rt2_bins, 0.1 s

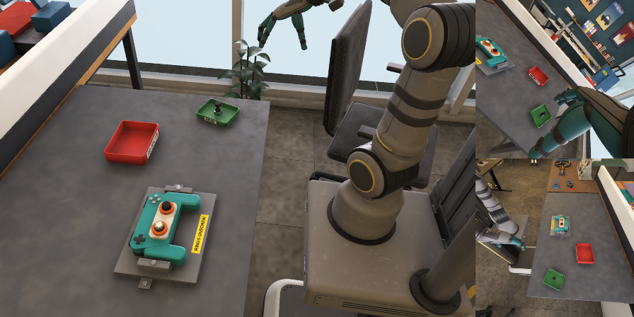R 276 -277 1164, 0 0 -100, 100 0 0, 81, tips 13 -10 103, 20 89 104, 5 89 105. Base. Camera 270 520 1560, 10 -71 -70, -99 -15 1

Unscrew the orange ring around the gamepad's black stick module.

0 128 128 128 128 128 128 0 128 128 128 128 128 128 128 128 128 132 126 129
